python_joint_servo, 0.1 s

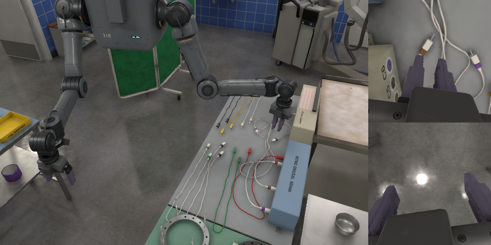R joints 29 -5 -10 67 3 -96 8, 585 -149 101, 0 0 -100, 0 -100 0, 94. L joints 11 17 98 81 -31 -103 -94, 107 716 83, 12 -6 -99, -46 -89 0, 19. Torso joints 591. Base. Camera 1196 503 996, -75 -17 -65, -19 98 -3
right.servo_j([0.498, -0.085, -0.168, 1.173, 0.056, -1.677, 0.132])
right.gripper.move(0.094)
left.servo_j([0.184, 0.298, 1.713, 1.413, -0.537, -1.790, -1.647])
left.gripper.move(0.019)
torso.move(0.591)
base.move(0.000, 0.000, 0.000)

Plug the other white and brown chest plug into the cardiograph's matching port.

left.servo_j([0.173, 0.310, 1.732, 1.370, -0.585, -1.751, -1.723])
left.gripper.move(0.031)
